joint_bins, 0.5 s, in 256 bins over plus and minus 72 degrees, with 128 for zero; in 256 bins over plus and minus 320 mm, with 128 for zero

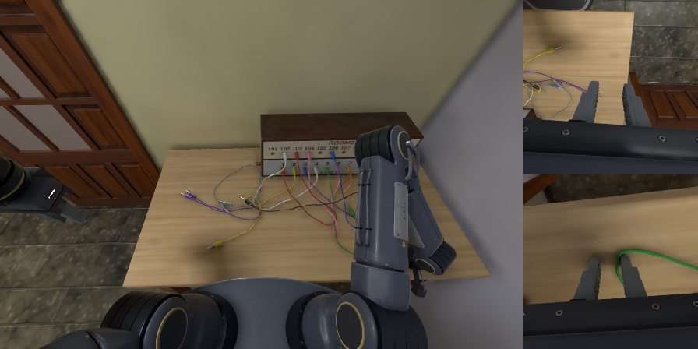R joints 2 66 -74 128 -74 -59 39, 268 -427 18, 26 1 -97, -1 100 1, 25. L joints -6 -26 -19 109 -26 86 -16, 241 389 384, 10 -1 -99, 4 100 -1, 29. Torso joints 587. Base. Head 0 52. Camera 47 0 773, 61 0 -79, 0 -100 0

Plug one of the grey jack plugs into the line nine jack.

118 118 115 131 112 128 137 64 128 128 128 128 128 128 128 67 128 128 128 128 128 128
